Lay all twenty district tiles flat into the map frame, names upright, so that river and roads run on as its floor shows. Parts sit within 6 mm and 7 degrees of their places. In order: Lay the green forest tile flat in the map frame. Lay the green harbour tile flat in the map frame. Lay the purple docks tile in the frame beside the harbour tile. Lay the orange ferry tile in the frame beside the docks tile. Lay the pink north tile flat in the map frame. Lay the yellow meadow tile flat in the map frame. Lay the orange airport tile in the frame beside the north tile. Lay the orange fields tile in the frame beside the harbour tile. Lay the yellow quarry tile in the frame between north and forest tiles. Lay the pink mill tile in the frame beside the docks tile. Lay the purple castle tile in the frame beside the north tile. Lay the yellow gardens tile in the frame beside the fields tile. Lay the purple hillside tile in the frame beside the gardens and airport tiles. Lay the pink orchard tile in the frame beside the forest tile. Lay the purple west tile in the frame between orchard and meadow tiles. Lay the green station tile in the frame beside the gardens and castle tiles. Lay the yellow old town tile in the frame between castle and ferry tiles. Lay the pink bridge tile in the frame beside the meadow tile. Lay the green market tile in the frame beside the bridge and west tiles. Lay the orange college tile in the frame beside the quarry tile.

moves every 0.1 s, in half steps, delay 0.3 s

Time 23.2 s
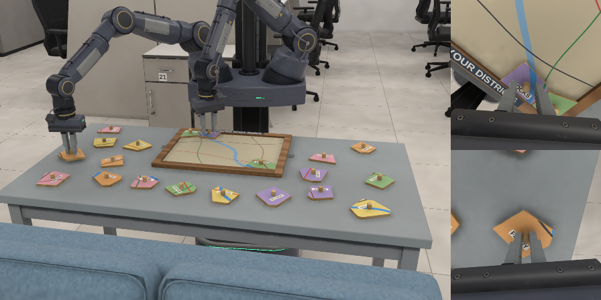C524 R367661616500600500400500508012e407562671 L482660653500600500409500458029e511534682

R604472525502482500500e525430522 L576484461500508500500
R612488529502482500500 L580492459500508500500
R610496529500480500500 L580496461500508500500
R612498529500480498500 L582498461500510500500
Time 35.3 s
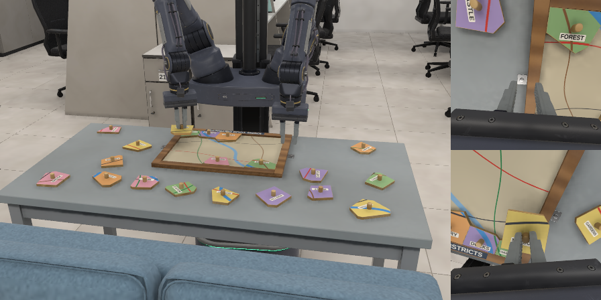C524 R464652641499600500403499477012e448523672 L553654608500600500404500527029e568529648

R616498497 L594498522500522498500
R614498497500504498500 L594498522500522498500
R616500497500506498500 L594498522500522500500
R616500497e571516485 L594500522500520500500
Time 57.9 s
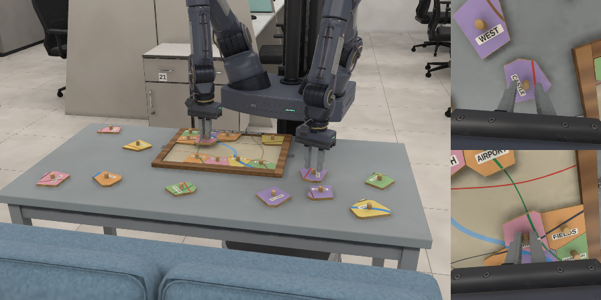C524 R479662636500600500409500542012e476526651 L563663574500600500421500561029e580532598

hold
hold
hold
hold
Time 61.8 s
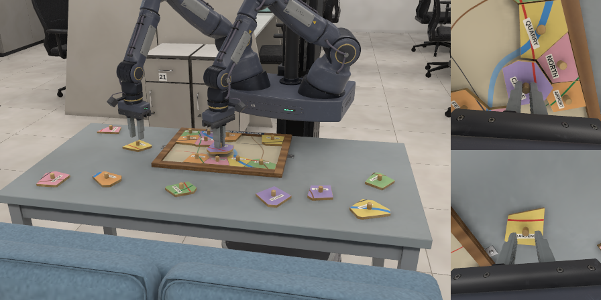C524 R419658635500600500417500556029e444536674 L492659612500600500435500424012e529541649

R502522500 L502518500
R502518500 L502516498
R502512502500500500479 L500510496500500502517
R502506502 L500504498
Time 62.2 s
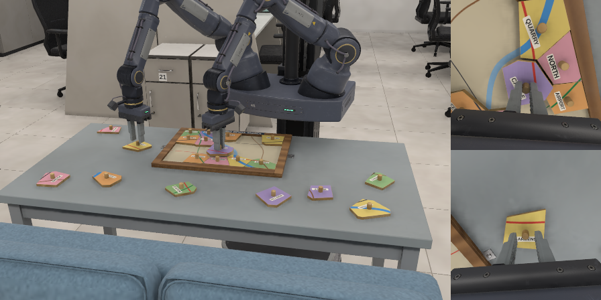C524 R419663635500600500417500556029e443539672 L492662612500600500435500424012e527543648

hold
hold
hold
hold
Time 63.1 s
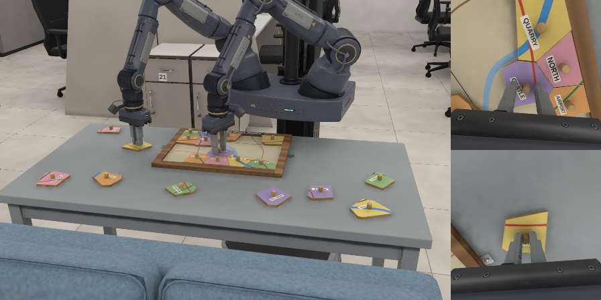C524 R419664635500600500417500556012e443540672 L491662612500600500433500426029e527543647

R537456490500486500500 L549478417500560500500
R551464489500482500500 L556488404500572500500
R561474486500480500500 L560496398500578500500
R565482484500482500500 L558498402500576500500
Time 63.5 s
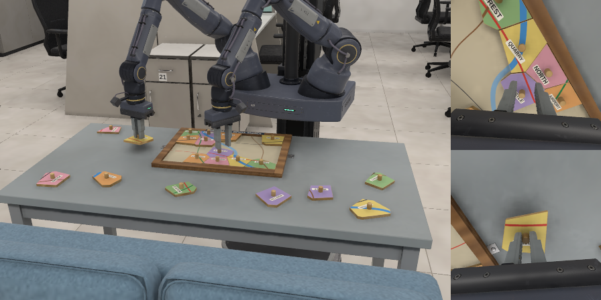C524 R423656634500600500413500550012e446534674 L497655601500600500414500448029e534537638

R567490484500482500500 L558498400500578500500
R567496484500482500500 L558498400500578500500
R567498484500482500500 L560498398500578500500
R567500484500482498500 L558500402498576500500
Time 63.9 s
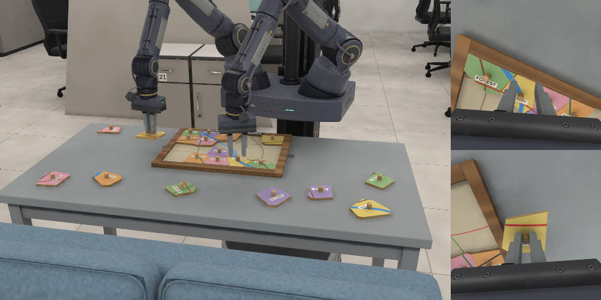C524 R436652631500600500407500538012e452529673 L509654580500600500400500500029e544537618

R567504484500482498500 L558498400498578500500
R565508484500482500500 L556500402500578500500
R559516486500482500500 L554506408500572500500
R549520489500486500500e506512470 L547514423500560500500
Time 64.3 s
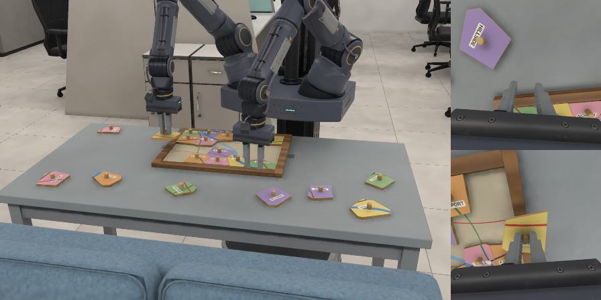C524 R449653627500600500403500526012e456528669 L520654559500600500415500552029e556541602

R530522494500490500500 L531518446500544500500
R516518499498494500500 L518518467500530500500
R506510502498496500500 L507512490498516500500
R504502502 L504502498
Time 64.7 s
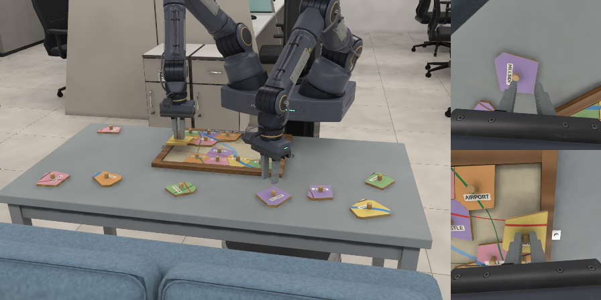C524 R459657624500600500401500515012e458530662 L530658542500600501447500585029e565548591

hold
hold
hold
hold
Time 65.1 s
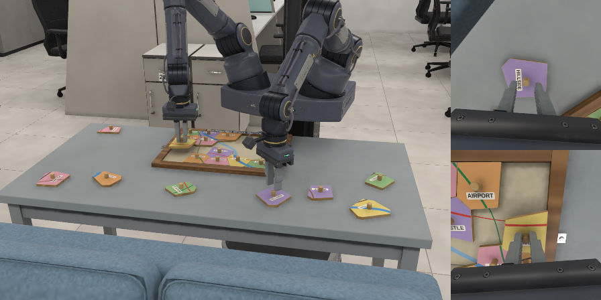C524 R460658624500600500401500514012e458530661 L530659541500600500451501587029e566550590

R500498502
R498498502 L500498504
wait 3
R502504500 L502508502
R502512500 L502518502
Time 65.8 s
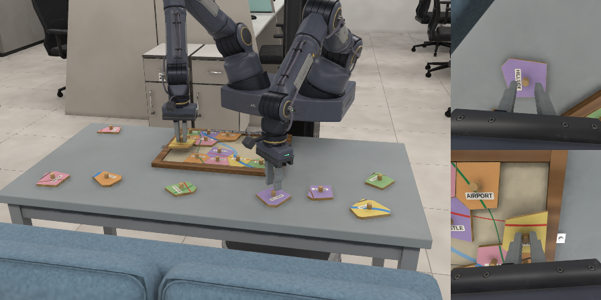C524 R459658624500600500401500514012e458530661 L530658541500600500451501587029e566550590

R502518502 L502526502
R502518504 L502524500500500502500
R500514506 L502518500
R501510508500500500517 L502512502500500500480
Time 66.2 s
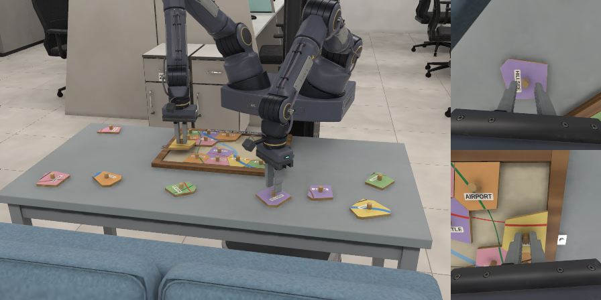C524 R459661624500600500401500514012e458532660 L530662541500600500451501587029e565552589

R501506508 L500506502
hold
R500500502
hold
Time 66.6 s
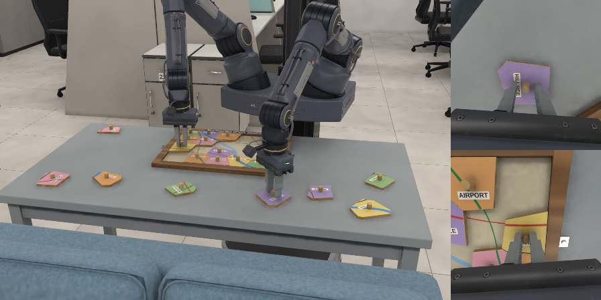C524 R459663625500600500401500514020e457533658 L530665541500600500451500587029e565554589

hold
hold
hold
R502496502 L502496502500498500497
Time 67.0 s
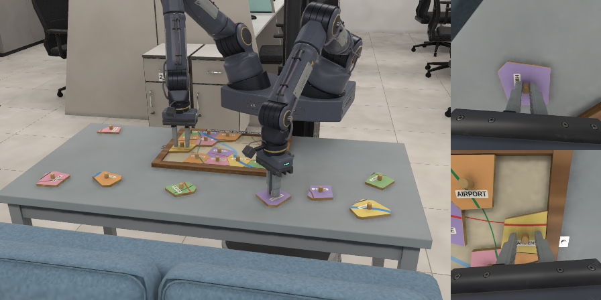C524 R459663625500600500401500514029e457533658 L530665541500600500451500587012e565554589

R500482502500502500500 L500480502500494500497
R494466506500506500500 L496460506500486500497
R475460520500510500500 L479446521500472500505
R456464533500512500500 L459444541500458500500
R435474546500516500500 L438458558500444500500
R425484551500520500500 L426474567500434500500
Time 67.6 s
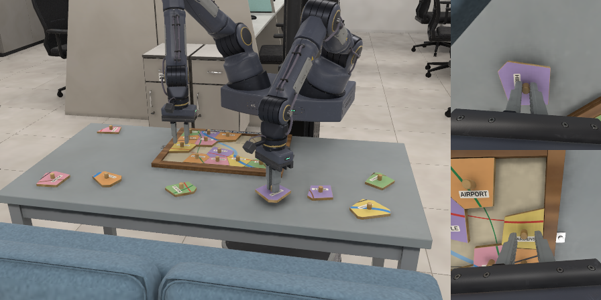C524 R457658627500600500401500517029e457530663 L528658542500600500442500581012e564549591

R419492555500524500500 L417490575500428500500
R421498555500522500500 L417496577500428500500
R421500557500522500500 L419498577500430502500e430502563
R421498555500522502500 L419498575500430502500
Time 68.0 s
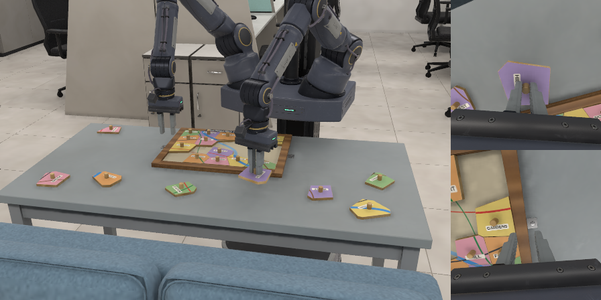C524 R442654637500600500405500530029e453528675 L514652556500600500413500549012e553544602

R421498557500522502500 L417498575500428500500
R423498555500522500500 L420498573500428500500
R423498555500522500500 L420498573500428502500
R421498555500522500500 L419498575500428502500
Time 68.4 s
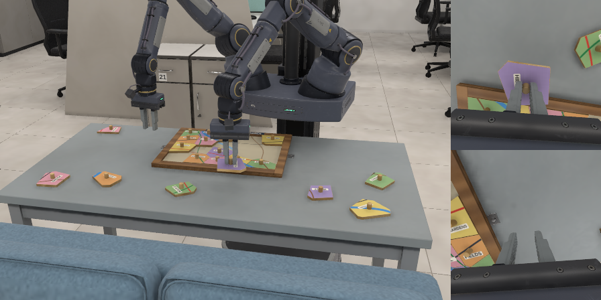C524 R426655648500600500411500545029e448529684 L496652571500600500400500500012e540545615

R421498555500522502500 L417498575500428502500
R421498555500522502500 L417500575500428500500
R423498555500522500500 L419500575500428500500
R421500555500522500500 L419502575500428500500
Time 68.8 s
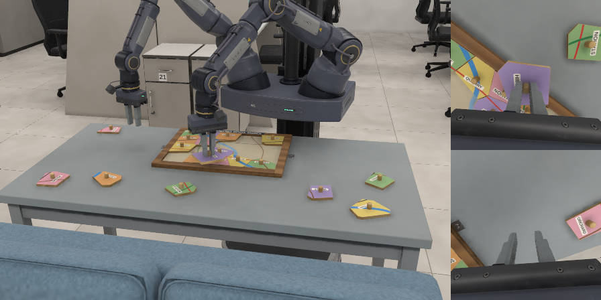C524 R409655660500600499419500558029e444532690 L479652586500600500413500451012e529549629

R429506551500520500500 L426510569500434502500
R439512544500518502500 L438520558500442502500
R460516531500512502500 L460526537500458502500
R475516520502508502500 L477526521500472500500
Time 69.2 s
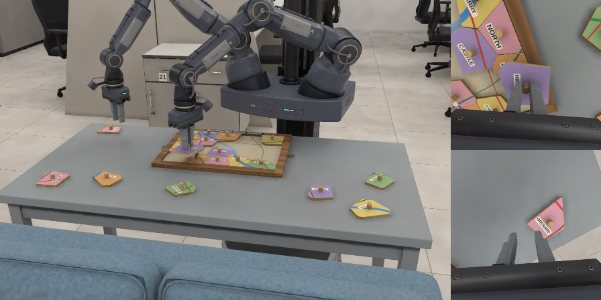C524 R393655671501600499429501570029e439537695 L462653602500600500446500416012e521559640

R491510509500504500500 L495516508500486500500
R498502502500502500500 L500504504500494502500
L502496502500498502500
R504498500
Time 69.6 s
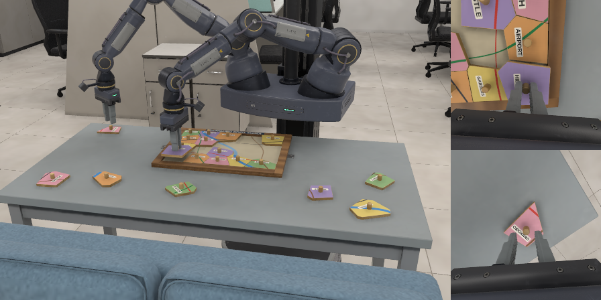C524 R387659675500600500433500575029e436542696 L456659607500600500466500406012e518566643

hold
hold
L504498500
hold
R504496500
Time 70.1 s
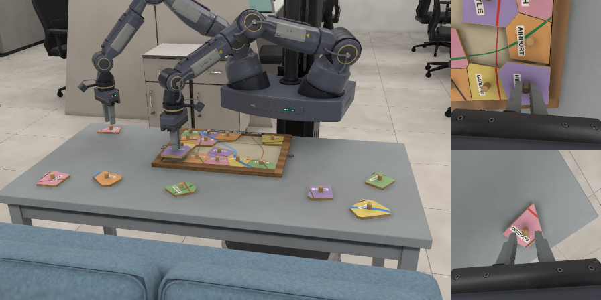C524 R387659675500600500434500575029e436542696 L456658607500600500467500406012e518566643

hold
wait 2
R502508502 L502504500
R502516502 L502510500
R500524502 L502516500
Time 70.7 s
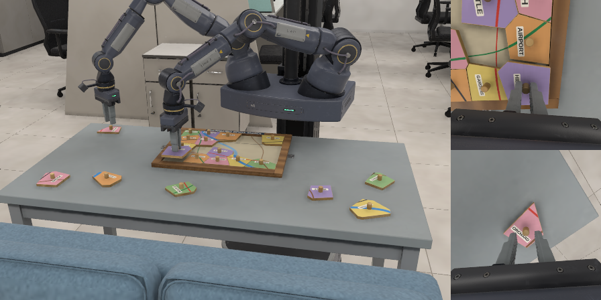C524 R387659675500600500434500575029e436542696 L456658607500600500467500406012e518566643

R502522500 L502516502
R502518502 L502514502
R502512502 L500510500
L500506500
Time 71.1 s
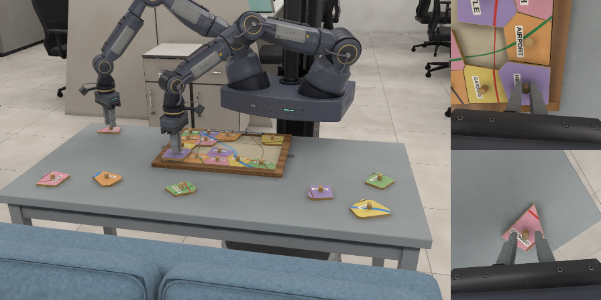C524 R387663675500600500434500575029e434544695 L456661607500600500467500406012e518568642

R502500500
hold
R502498500500500500480 L502500500500500500517
hold
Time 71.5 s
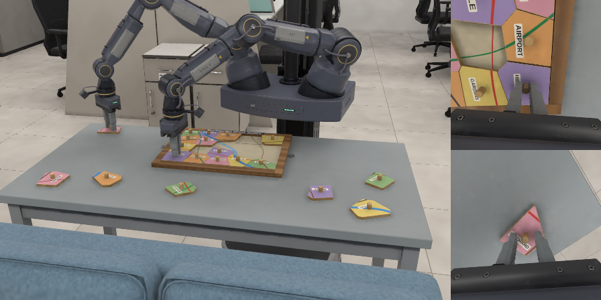C524 R387665675500600500434500575029e433546695 L456663607500600500467500406012e517569642

hold
hold
hold
hold
R504486500500498502497 L504490502
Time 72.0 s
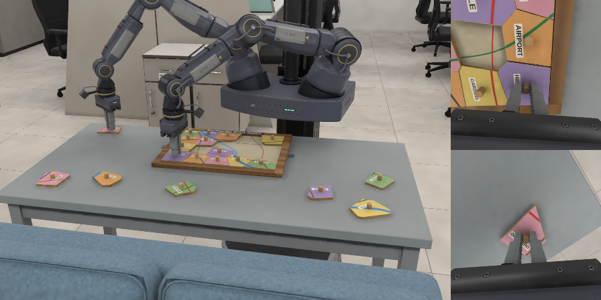C524 R387665675500600500434500575012e433546695 L456663607500600500466500406028e517570642

R506466500500496502497 L504474502500502500500
R520450493500490500497e521466513 L516462495500506500500
R543444481500486500497 L535460484500508500500
R570450467500480500505 L556468470500512500500
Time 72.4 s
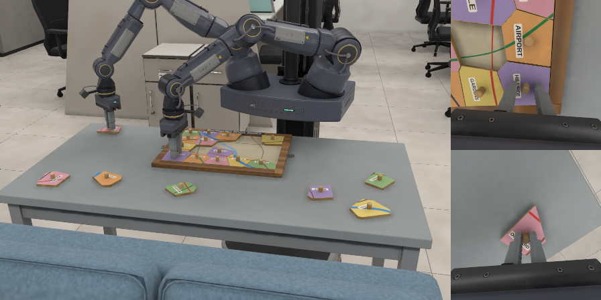C524 R387661675500600500432500574012e434544695 L456660607500600500466500406029e518568642

R591466456500474500500 L570478463500516500500
R603482451500470500500 L578488459500516500500
R605494449500472498500 L578494459500516500500
R607498449500472498500 L579496457500518500500
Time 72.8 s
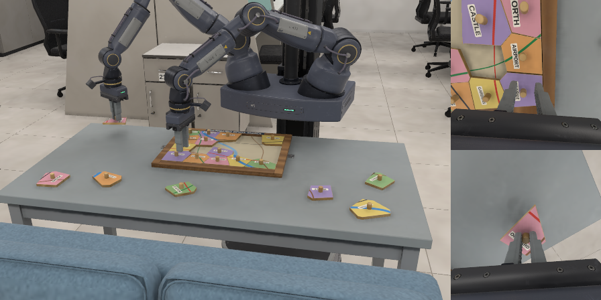C524 R402653667499600500421499562012e442533695 L468655600500600500457500410029e522557640

R607498449500470500500 L579498457500518500500
R605498449500470500500 L578498459500518500500
R609498449500470500500 L581498457498518500500e526472470
R605498449500472500500 L580498459498516500500
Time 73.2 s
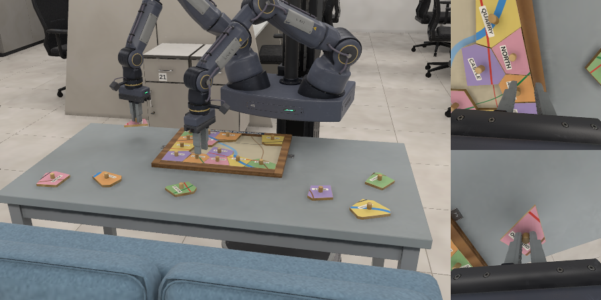C524 R423652657500600500410500544012e448527690 L483654591500600500446500416029e527548635

R605498451500470500500 L578498459500516500500
R609498449500470498500 L579500457500518500500
R607498449500470500500 L579500457500518500500
R605498449500470500500e529500448 L578498459500518498500
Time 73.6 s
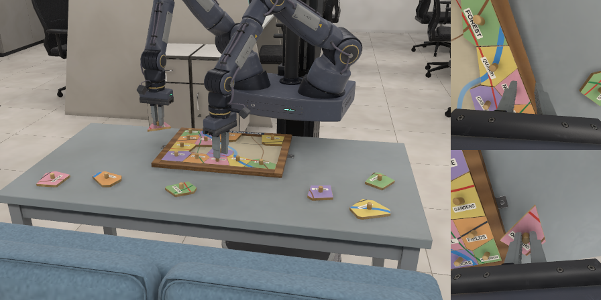C524 R442652647499600500404499527012e454524681 L497654584500600500437500422029e534542628

R605498449500470500500 L578498459500516498500
R605500449500472498500 L578498459500516500500
R609498449500472498500 L579498457500516500500
R609498449498470500500 L579498457500518500500
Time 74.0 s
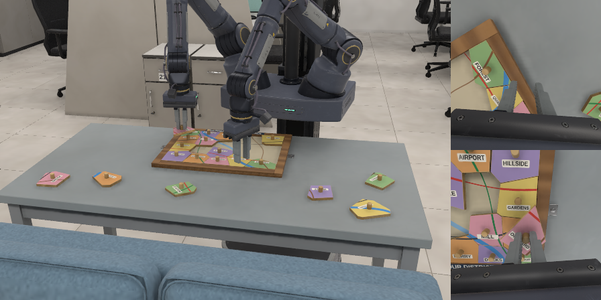C524 R463652636499600500400499506012e460523671 L513654574500600500428500431029e542538619

R607498449498470500500 L578500459500518500500
R603500449500470500500 L578500459500518500500
R605500449500470500500 L580498459500518500500
R607498449500470500500 L578498459500516500500
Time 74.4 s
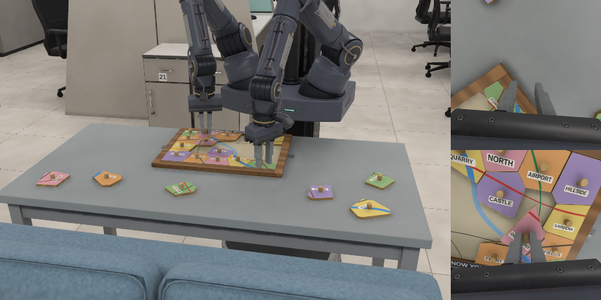C524 R485652625500600500401499485012e470524658 L529654565500600500420500440029e552536611

R605498449500472498500 L576498459498516500500
R603500451500472498500 L576500459498516500500
R605500449500470500500e547530451 L579500457500518500500
R601506451498472500500e547534451 L574504459500516500500
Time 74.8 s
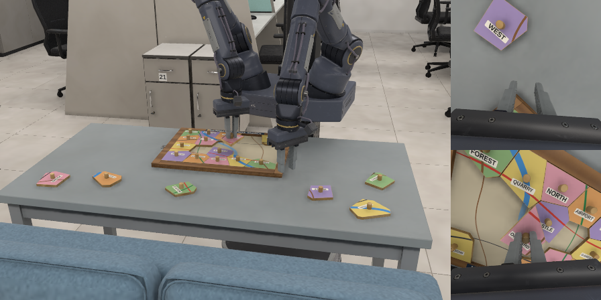C524 R507652615500600500407500464012e481527647 L544654557500600500413500450029e562535603

R589516456498474500500 L566510464500516498500
R568524470500480498500 L550516475500512498500
R541526481500486498500 L533518486500508500500
R518520493500492500500 L516512493500504500500
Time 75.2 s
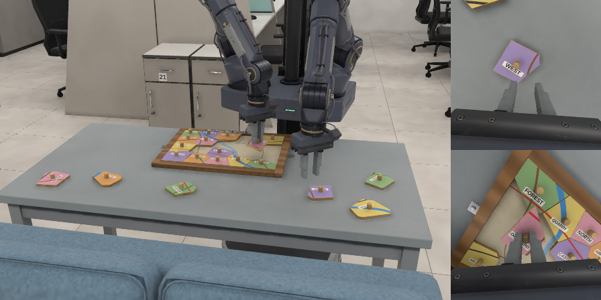C524 R527654604499600500415499447012e491534637 L560656548500600500408500461029e572537597

R504510500498496500500 L504506500
R500502500 L500500502
hold
R500498502
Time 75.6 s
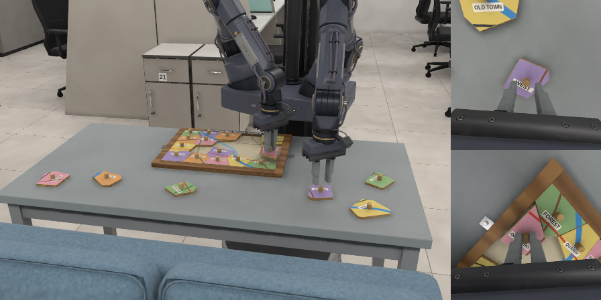C524 R533658602500600500420500441012e495538632 L564659545500600500406500465029e575539594

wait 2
R498500504 L498498502
hold
R498498504 L498498502
hold
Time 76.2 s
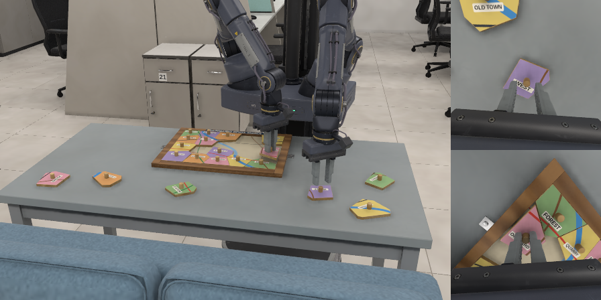C524 R533659602500600500420500441012e495538632 L564659545500600500406500465029e575539594

hold
R498504502 L500508502
R498510502 L500516502
R498516502 L498522502
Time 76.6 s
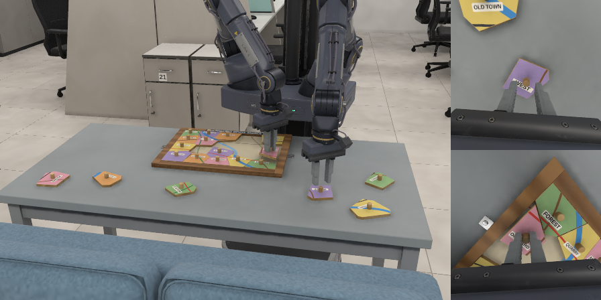C524 R533658602500600500419500441012e495538633 L564659545500600500406500465029e575539594

R500518500 L498522502
R502516498 L498520504
R502512494 L500512502
hold
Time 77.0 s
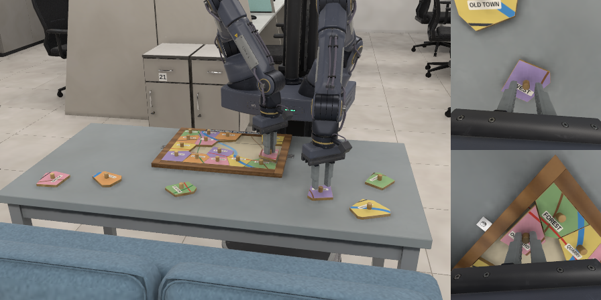C524 R532662602500600500419500441012e496540631 L564663546500600500407500464029e574542592

L500502502
hold
R500500502500500500517 L500498502498500500480
hold
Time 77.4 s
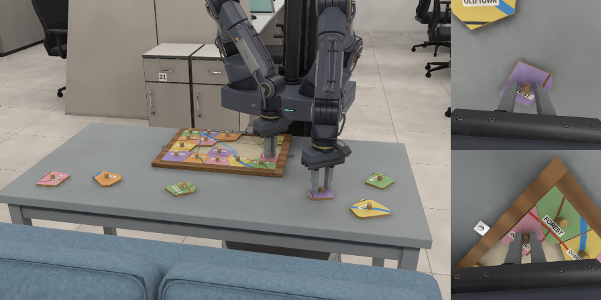C524 R533663601500600500419500441012e496541630 L564665546500600500407500465029e574543591

L500498502500500500500
hold
hold
hold
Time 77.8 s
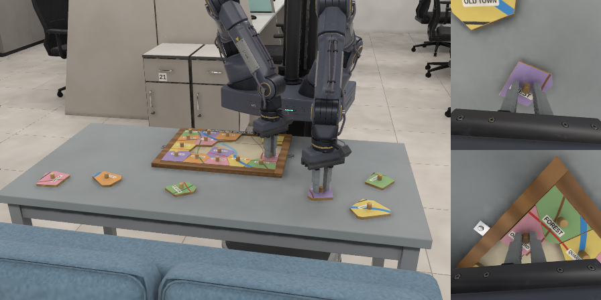C524 R533663601500600500419500441016e496541630 L564665546500600500407500465012e574543591

R498496502 L498496502500500500497
R496478500 L498478504500502500497
R488462495500498500500 L499458510500502500497
R461458484500494500500 L494444532500502500497
